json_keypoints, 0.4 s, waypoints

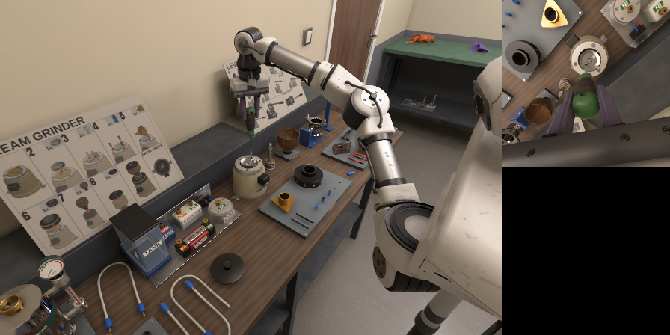R 798 -178 288, 1 0 -100, 53 85 1, 31. Base. Camera 262 440 697, 52 -60 -61, -76 -64 -2
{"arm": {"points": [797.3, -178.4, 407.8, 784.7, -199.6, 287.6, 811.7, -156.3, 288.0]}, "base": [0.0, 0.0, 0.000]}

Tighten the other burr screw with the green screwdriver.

{"arm": {"points": [797.5, -177.4, 406.8, 776.4, -179.0, 286.8, 817.9, -176.8, 286.7]}, "base": [0.2, 0.2, 0.000]}
